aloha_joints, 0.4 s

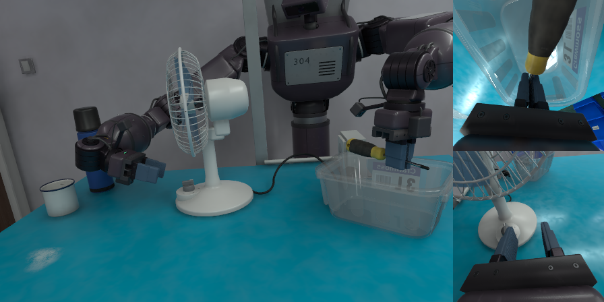R joints 63 55 -13 40 -58 103 -107, 743 -439 863, 0 95 -32, 99 4 12, 44. L joints 103 42 -77 66 -90 78 -104, 815 92 882, 5 -8 -100, -49 87 -9, 5. Torso joints 138. Camera 1473 -136 1113, -95 -16 -27, -14 98 -11
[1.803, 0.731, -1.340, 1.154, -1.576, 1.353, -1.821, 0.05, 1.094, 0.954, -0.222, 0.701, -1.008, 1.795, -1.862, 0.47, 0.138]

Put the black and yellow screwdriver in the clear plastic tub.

[1.726, 0.677, -1.365, 1.096, -1.622, 1.266, -1.834, 0.00, 1.092, 0.955, -0.222, 0.705, -1.008, 1.794, -1.861, 0.47, 0.138]
